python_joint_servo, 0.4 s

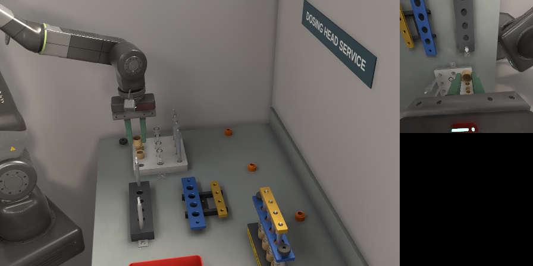R joints 16 7 103 0 69 -72, 356 -153 140, 1 0 -100, -83 56 0, 24. Torso joints 383. Camera -255 -1082 809, 58 64 -51, 73 -68 -2
arm.servo_j([0.281, 0.128, 1.799, 0.002, 1.209, -1.253])
arm.gripper.move(0.024)
torso.move(0.383)

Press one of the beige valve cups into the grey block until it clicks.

arm.servo_j([0.499, 0.102, 1.787, -0.001, 1.250, -1.470])
arm.gripper.move(0.000)
